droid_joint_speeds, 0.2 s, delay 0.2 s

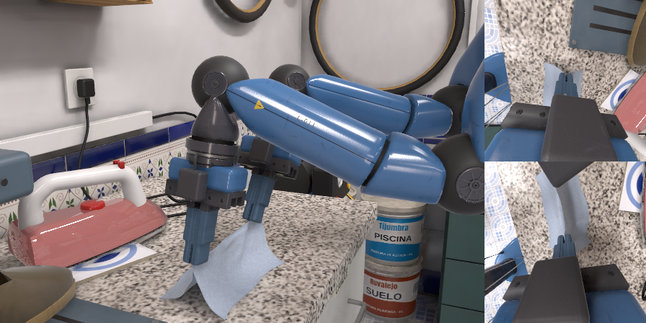R joints -36 26 80 19 -85 -50, 512 185 942, 10 46 -88, 100 -6 8, 2. L joints 13 15 101 -9 -108 71, 522 351 939, 9 18 -98, 99 -5 8, 2. Torso joints 731. Camera 205 874 1208, 42 -88 -23, -91 -42 -1

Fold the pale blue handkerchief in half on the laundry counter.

[0.37, -0.24, 0.48, 0.10, -0.24, -0.33, 1.00, -0.48, -0.04, 0.17, -0.10, -0.07, 0.47, 1.00, 0.000]
